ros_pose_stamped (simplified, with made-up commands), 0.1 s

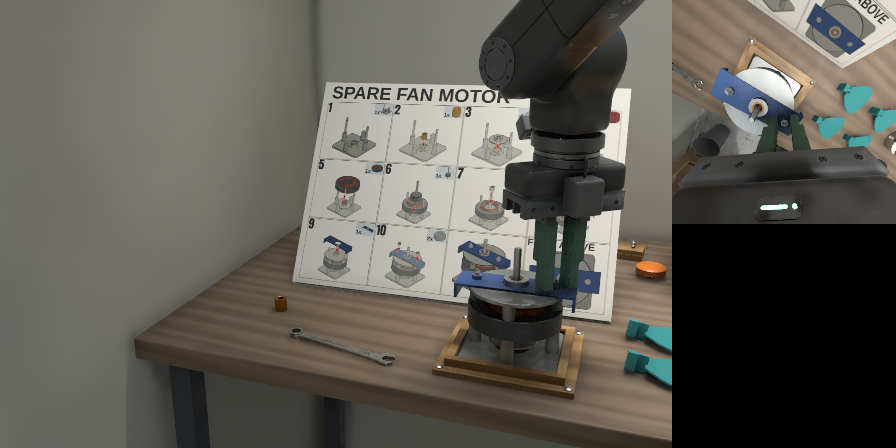R 305 214 101, 0 0 -100, 61 -79 0, 18. Base. Camera -423 157 383, 88 37 -30, 38 -92 -2
pose: {position: {x: 0.3049, y: 0.2141, z: 0.1012}, orientation: {x: 0.947, y: 0.322, z: 0.000, w: 0.000}}
gripper: {position: 0.0178}
base: {forward: 0.0000, left: 0.0000, turn_left: 0.000}

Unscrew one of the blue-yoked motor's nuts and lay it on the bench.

pose: {position: {x: 0.3054, y: 0.2133, z: 0.1020}, orientation: {x: 0.997, y: 0.083, z: 0.000, w: 0.001}}
